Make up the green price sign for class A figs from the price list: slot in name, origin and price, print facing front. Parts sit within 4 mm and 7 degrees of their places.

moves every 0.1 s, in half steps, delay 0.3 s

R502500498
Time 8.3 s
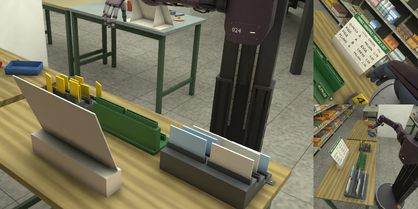C527 R465591597500600500458500409080t513490603i518589604m503590605r489590602l476588586e496578673

hold
Ri501500500r500491501l500498501
Rm501500500r500464495l502480506
Ri502500500m502500500r502447473l505455497
Rr502457456l506449473
Rl503468461
Rl502490471
Rl500500486
Rt500501500i500499500m500499500r500501496
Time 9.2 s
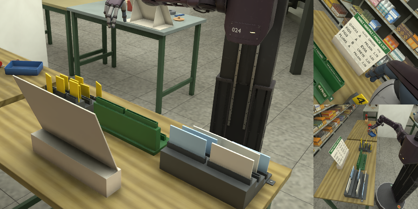C527 R465591597500600500458500409080t513490603i520589604m505590605r491536577l481542582e496578673

R502514498496500503500t500512501i500485501m500488500r500501496
R501536496489500506500t500512501e522530518
R502564491483500507500t500514501i500487500m500488500e530556517
R505590485483502507500t500513500i500489500m500488500e535576512
R509602474487502507500t500513500i500488500m500488500e535586503
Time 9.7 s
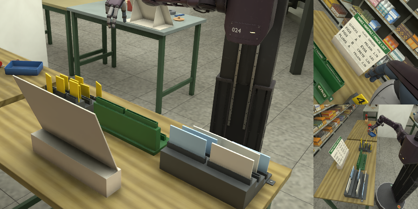C527 R465592597500600499458499409080t513493604i520584605m505586605r491534557l482532551e497578674

R517606462489502506500t500513500i500488500m500488500e529574494
R527600452493504505500t500511500i500488500m500488500e519550492
R540590443494504503500t500510500i500495500m500488500
R554572433496504501500t500503500i500495500m500495500
R563554425498506500500t500504500m500496500
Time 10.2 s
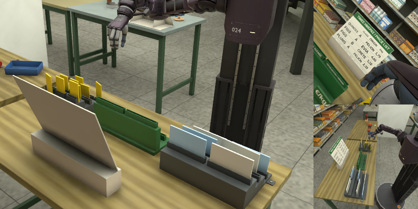C527 R466616591494599486457484411038t513514605i520563605m505566605r491534555l482532551e505597676

R572540419500506500500t500505499i500496499m500497499l501501499
R576528416500506500500t501516496i499492498m500492497r500500498l501501498
R580516416500508500500t500505499i500497500m500497499r500500499l500500499
R580508417502508500500t500497501i500502501m500502501r500500501
R568502430502506498500r500500501l500500501e478536408
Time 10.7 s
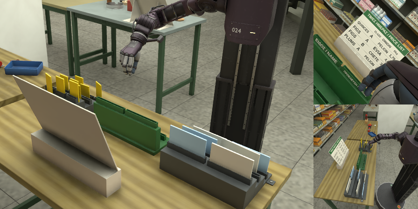C527 R481634574491598484453481413019t513523605i520554605m505555605r491534555l482532550e502604667

R548500452e486516436
R534498467e489508455
R535496469500500498500e473484454
R535498469e451444448
R531498470502502500500e438414445
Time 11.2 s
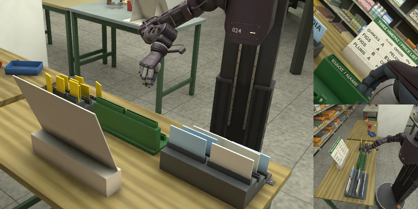C527 R499636555491598485448482416016t513525605i520554606m505555605r491534555l482533550e495614643

R529500472e446408439
R524500477502502498500e458412439
R525500481502502498500e470420439
R525498481502502498500e479422435
R524498479502502498500e487422431
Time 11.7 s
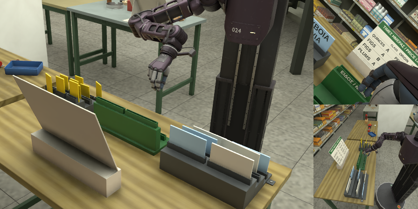C527 R507635547491598485447483417017t513525605i520554606m505555605r491534555l482533550e484599629

R524498477504502499500e494428428
R524498477504502499500e501436431
R541496462504504499500e517424397
R564494439504506497500
R577492422504506499500e569424350
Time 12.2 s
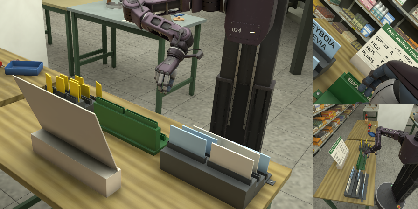C527 R513635542492599487445484418017t513525605i520554606m505555605r491534555l482533550e480579611

R584496419506506497500e587430359
R584496419506508497500e590448383
R585498423506506497500e588482406
R583502423505504495500e581502423
R583506423505504495500e579516434
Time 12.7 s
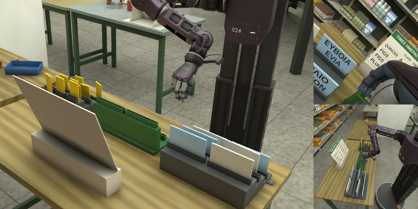C527 R529634526493599491440488421017t513525605i520554606m505555605r491534555l482533550e494561577

R585512421503504495500e582526439
R585518421503504495500e587534445
R581526421503502495500
R576532426504502497500
R564534439504500497500e569570477
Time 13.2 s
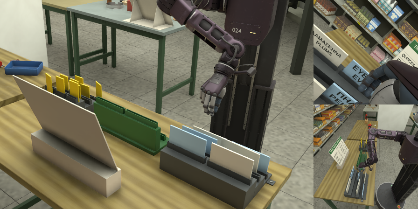C527 R551636505496600496436495423017t513525605i520554606m505555605r491534555l482533550e517561557

R544530455502500498500e549570489
R522522475500500498500e526546497
R507508493
hold
hold
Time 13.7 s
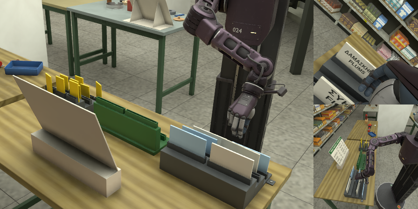C527 R569644488500600501434500425017t513525605i520554606m505555605r491534555l482533550e537576548

hold
hold
R498520502e497524505
R496542503e498544509
R496552503e504554509
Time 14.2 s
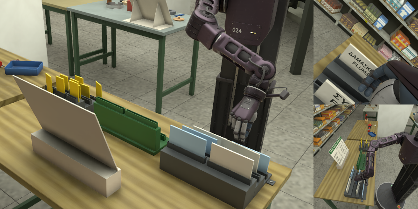C527 R570645486500600500434500425017t513525605i520554606m505555605r491534555l482533550e538578548

R500550502e508552511
R502544502e508546511
R502530502e507532507
R502516502
hold
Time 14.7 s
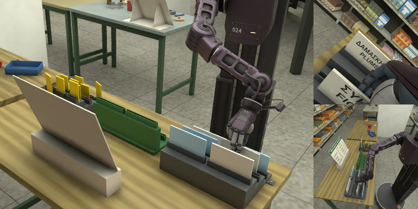C527 R569656487500600500434500425017t513525605i520554606m505555605r491534555l482533550e539589550

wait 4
R502498502
hold
hold
R502498502t500508500i498493500m498492500
hold
Ri499493500m499493500
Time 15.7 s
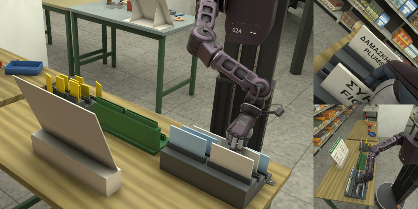C527 R569659487500600500434500425017t513525605i520554606m505555605r491534555l482533550e540593551

hold
Rt500502499m500497499
Rt500504499i499497499m500496499
Rt500506498i499497498m500495498
Rt500507498
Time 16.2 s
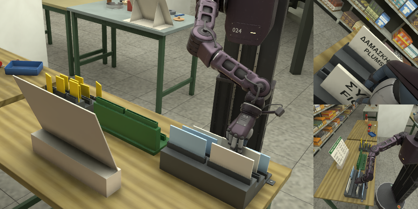C527 R570659487500600500434500425003t513531605i518547606m503547606r491534555l482533550e540593551

Rt500509498i499497498
Rt500510497i500496498
Rt500510497i500495499m500498498
hold
R502496502
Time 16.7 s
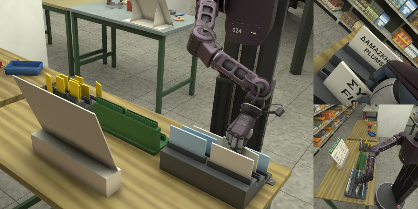C527 R570659487500600500434500425001t513532605i517547605m503545605r491534555l482533550e540593551

R502478502
R500456502e484484499
R497428505e475456495
R491408508e471420489
R476410515500498500500e460408495
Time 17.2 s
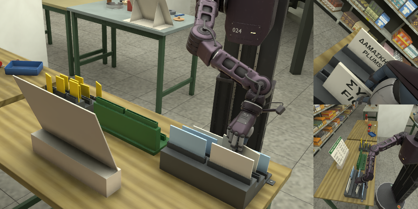C527 R570656487500600500434500425001t513533605i517547606m503546605r491534555l482533550e540592551

R456424525500496500500e445408509
R434448537500494500500
R416468549502494500500
R405482555502494500500
R404486553e438412547
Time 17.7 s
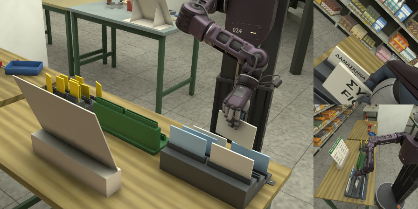C527 R563635490500600499436499423001t513533605i517547606m503546605r491534555l482533550e529573551

R404488553500496502500e445406551
R406486553502494502500e429458567
R407490555502492500500e419498579
R402490553500494500500e428494583
R404490553500494502500
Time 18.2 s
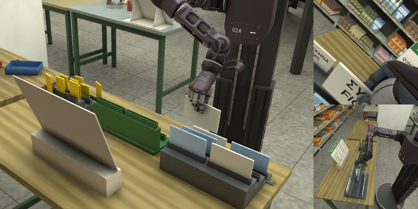C527 R537631504500600499440499420001t513533605i517547606m503546605r491534555l482533550e509557563

R406488553500494502500
R410492552500494500500
R410498552502494500500e453522597
R417510546e464526586
R430522540500496502500e475530570
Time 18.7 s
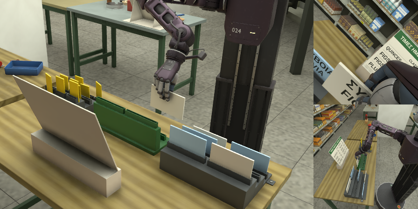C527 R510629517500600499445499416001t513533605i517547606m503546605r491534555l482533550e489556586

R458532524e486532541
R482534512e494528513
R498522502e498516502
hold
hold
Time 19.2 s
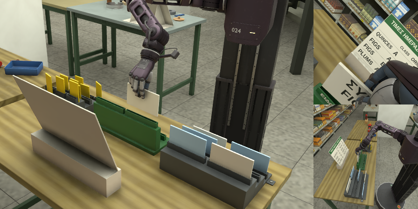C527 R492634527500600500448500414001t513533605i517547606m503546605r491534555l482533550e480563605

R502498500
hold
hold
R502504502495504497500
R500510502491508494500
R500510502493508495500
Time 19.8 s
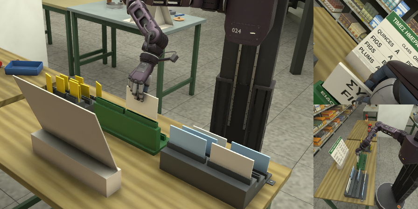C527 R492636527499600500448500414001t513533605i517547606m503546605r491534555l482533550e480565605

R500506502
hold
R504504499
R504508501
R502510502
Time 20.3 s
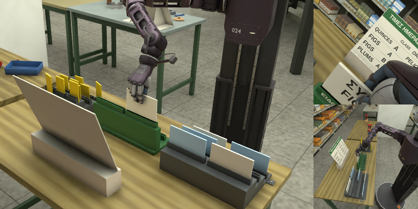C527 R491638527502600496444498417001t513533605i517547606m503546605r491534555l482533550e480567606

hold
hold
hold
R502508500
R502516500
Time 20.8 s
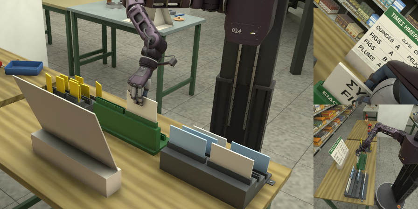C527 R491640527502600496444498417001t513533605i517547606m503546605r491534555l482533550e480568606

R502518502
R504514501
R504508501
hold
hold
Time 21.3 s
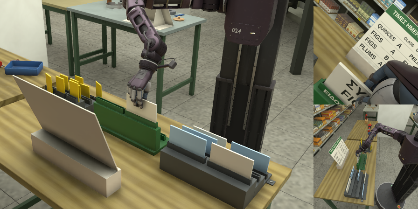C527 R491643527502600496444498417001t513533605i517547606m503546605r491534555l482533550e480569605

R502500500t499500500i500499500m500499501
R502496500m500499500
R502480500t500499500i500501500m500501500
R504458499t500498499i499503499m500503499
R509440494t500496500i500505500m499505500e499468506
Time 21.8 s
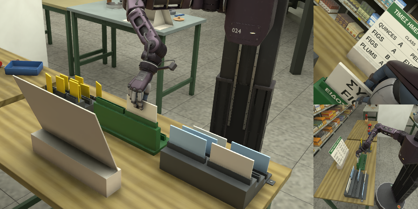C527 R491644527502600496444498417001t512533605i517547606m503547605r491534555l482533550e480570605

R518432486t500492500i501507500m501508500e502462498
R538446466500502502500t500494500i502505500m502505500e511470463
R555468447502504502500e520482435
R568490430502504502500i501500500e532492410
R576506420502504502500i501500500m501500500e542498400
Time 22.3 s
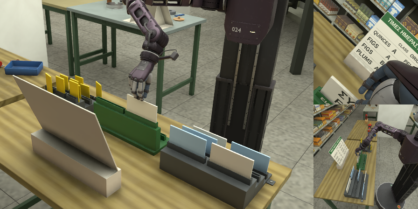C527 R493632526502600496444498417012t512528605i517552606m502552605r491534555l482533550e480564605

R580518419502504502500
R581524421502504502500
R577526424502504502500
R576524426502504500500e570524417
R564518441500504500500e563516435
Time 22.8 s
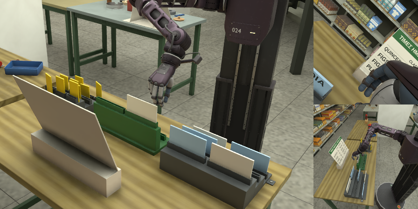C527 R511631508501600498441499419017t512524604i520555606m505554605r491534555l482533550e490562582

R547512458500504502500
R525508481
hold
hold
hold
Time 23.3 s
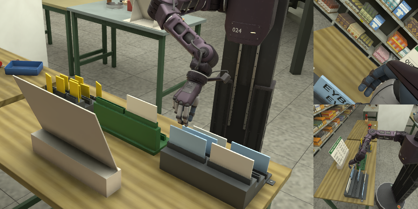C527 R528637491500600501438500421017t512524604i520555606m505554605r491534555l482533550e507568563

hold
R502518500
R500538500
R500550502
R502550502
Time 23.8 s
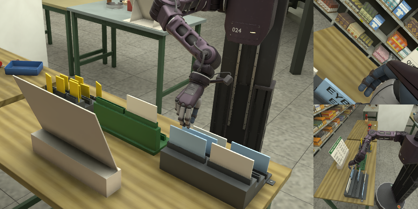C527 R529637490500600500438500421017t512524604i520555606m505554605r491534555l482533550e508568562

R504542501
R504530501
R502516502
R502504502
hold
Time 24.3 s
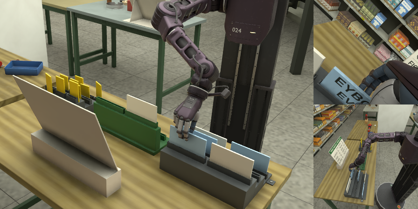C527 R528649490500600500438500421017t512524604i520555606m505554605r491534555l482533550e510576561

hold
hold
Rt501506500i498494500m498494500
Rt501509500i498493500m498492500
Ri499493500
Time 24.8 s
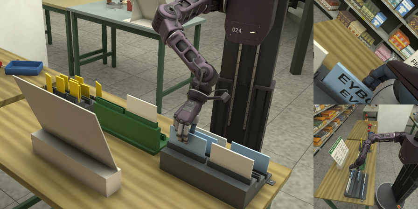C527 R528651490500600500438500421017t512524604i520555606m505554605r491534555l482533550e510578561

Ri499495499m500496500
hold
Rt500503499m500496499
Rt499505499i500497500m500496499
Rt499507498i500496499m500495498
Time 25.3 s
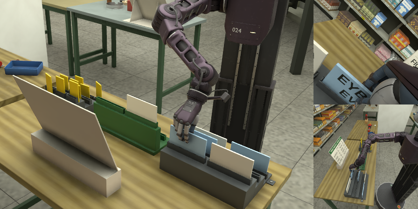C527 R528651490500600500438500421003t513531605i518547606m503547605r491534555l482533550e510578561

Rt499508498i501495499
Rt500509497
Rt500510496i500495498
hold
R502494502e502490498
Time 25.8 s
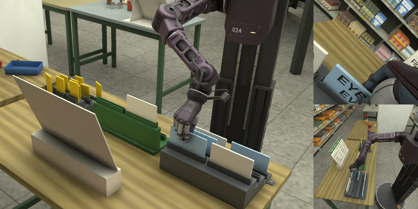C527 R528651490500600500438500421001t512532605i518546606m503546606r491534555l482533550e510578561

R502476502
R502454502
R499428506
R490406512
R474408525e465438531
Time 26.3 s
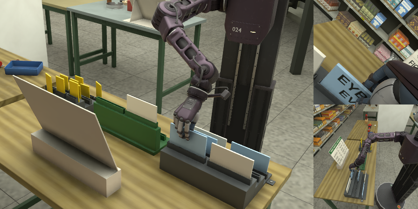C527 R528648490500600500438500421001t512532604i518545605m503546606r491534555l482533550e510576561

R457422543e453442550
R440442558e443456566
R428458569
R423468576
R423472576
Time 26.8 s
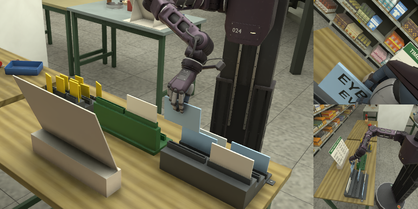C527 R521627497500600500438500421001t513532604i518546605m503546606r491534555l482533550e501562568

R423472576e453486595
R423472576e460488599
R423472576500500500500e467494602
R423474574e473502603
R423474574e481506601
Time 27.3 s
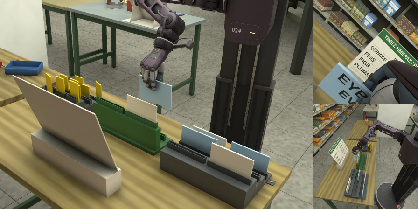C527 R499618516500600500438500421001t513532604i518546605m503546606r491534555l482533550e486557592

R423478574e488514596
R423488574e493520593
R424504572e498526586
R436530561e502526563
R450554548
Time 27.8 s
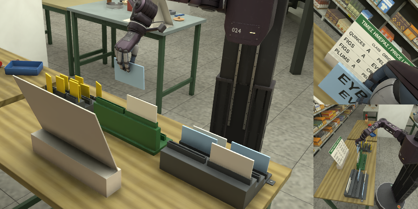C527 R477612536500600500438500421001t513532604i518546605m503546606r491534555l482533550e479558618

R466576533
R479590520
R492580510
R501556504
R502526500
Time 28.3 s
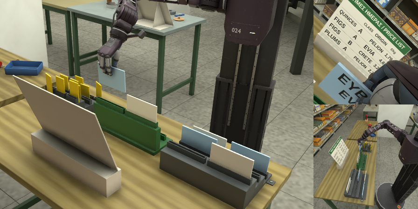C527 R462625549500600500438500421001t513532604i518546605m503546606r491534555l482533550e479565634

hold
hold
hold
hold
hold
R504498499
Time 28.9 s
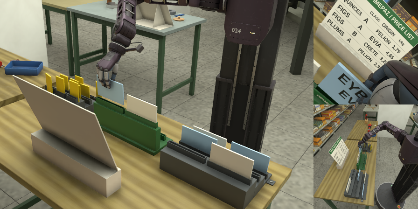C527 R461636550500600500438500421001t513532604i518546605m503546606r491534555l482533550e478568632

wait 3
R502506500497498507500
R504512501496496509500
R504512501
R502506500498500502500
R502504500
R504504499
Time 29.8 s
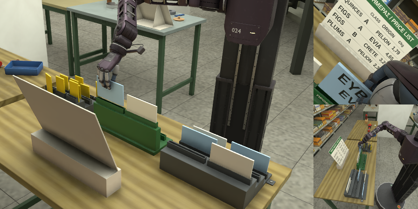C527 R462637550497600498439496420001t513532604i518546605m503546606r491534555l482533550e478568632

R504506499
R502508502
R502506502
hold
hold
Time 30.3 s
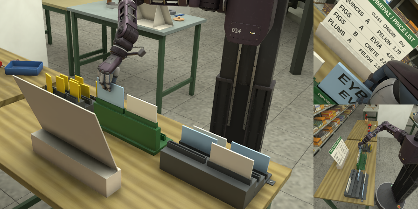C527 R462639550496600497440495420001t513532604i518546605m503546606r491534555l482533550e478569632

hold
R502508500
R502516500
R502518500
R504514499
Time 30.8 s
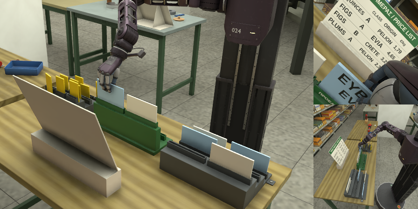C527 R462641550496600497439495421001t513532604i518546605m503546606r491534555l482533550e478570632

R504508499
hold
hold
Rt499501500i499500500m501500500
R502496500i499500500m501500500
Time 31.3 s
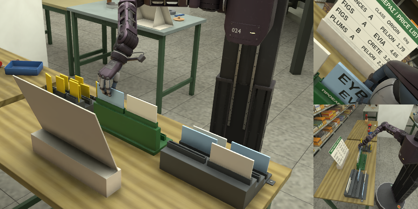C527 R462644550496600497440495420001t512532604i518546605m503546606r491534555l482533550e478570630

R502476500t500499500i500501500m500501500
R502454502t500498500i500503500m499503500
R510436510t500495500i500505500m499505500
R519432525t500493500i501507500m500507500
R538444548t500495500m501505500
R552464569i502503500m502503500
